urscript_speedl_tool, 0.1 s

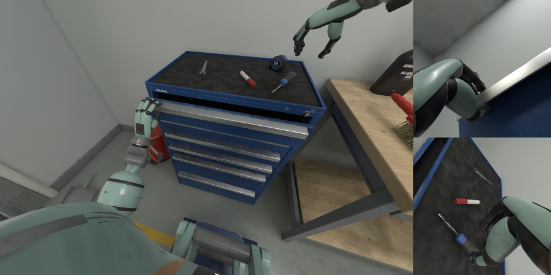R 322 133 487, 25 92 31, -79 1 61, 48, tips 15 16 124, 20 79 125, 3 78 125, -12 79 121. L -190 315 463, 29 -5 96, 1 100 5, 10, tips 15 -36 123, 22 -60 124, 4 -61 123, -13 -61 120. Camera 396, 0 73 68, 100 0 0

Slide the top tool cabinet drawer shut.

speedl(in_tool([0.000, 0.000, 0.000, 0.00, 0.00, 0.00]), a=5) # right
rq_move(127) # right
set_thumb([0.000, 0.000, 0.000]) # right
set_index([0.000, 0.000, 0.000]) # right
set_middle([0.000, 0.000, 0.000]) # right
set_ring([0.000, 0.000, 0.000]) # right
speedl(in_tool([-0.001, 0.002, 0.113, 0.00, 0.00, 0.00]), a=5) # left
rq_move(255) # left
set_thumb([0.000, 0.000, 0.000]) # left
set_index([0.000, 0.000, 0.000]) # left
set_middle([0.000, 0.000, 0.000]) # left
set_ring([0.000, 0.000, 0.000]) # left
